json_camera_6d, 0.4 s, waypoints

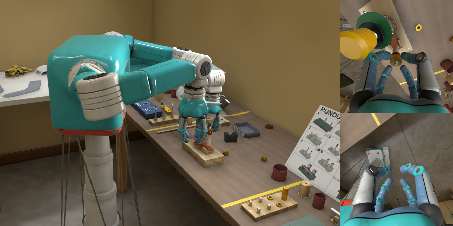R 64 70 1026, -2 92 39, -73 25 -64, 28, tips 0 -21 123, 21 0 123, 0 21 123, -21 0 123. L 170 60 1478, -3 92 38, 72 -25 65, 31, tips 0 22 123, 23 0 124, 0 -22 123, -22 0 124. Base. Camera 771, 3 -93 -38
{"right": {"position": [0.064, 0.070, 1.026], "rotation": [0.685, 0.298, -0.665, -0.729, 0.250, -0.638], "gripper": 0.028, "thumb": [0.000, -0.021, 0.123], "index": [0.021, 0.000, 0.123], "middle": [0.000, 0.021, 0.123], "ring": [-0.021, 0.000, 0.123]}, "left": {"position": [0.170, 0.060, 1.478], "rotation": [-0.693, -0.290, 0.660, 0.721, -0.246, 0.648], "gripper": 0.031, "thumb": [0.000, 0.022, 0.123], "index": [0.023, 0.000, 0.124], "middle": [0.000, -0.022, 0.123], "ring": [-0.022, 0.000, 0.124]}, "base": [0.000, 0.000, 0.000]}

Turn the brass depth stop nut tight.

{"right": {"position": [0.064, 0.069, 1.026], "rotation": [0.685, 0.298, -0.665, -0.729, 0.249, -0.638], "gripper": 0.028, "thumb": [0.000, -0.021, 0.123], "index": [0.021, 0.000, 0.123], "middle": [0.000, 0.021, 0.123], "ring": [-0.021, 0.000, 0.124]}, "left": {"position": [0.169, 0.063, 1.478], "rotation": [-0.998, 0.004, -0.062, -0.059, -0.379, 0.924], "gripper": 0.030, "thumb": [0.000, 0.022, 0.123], "index": [0.023, 0.000, 0.124], "middle": [0.000, -0.022, 0.123], "ring": [-0.022, 0.000, 0.124]}, "base": [0.000, 0.000, 0.000]}
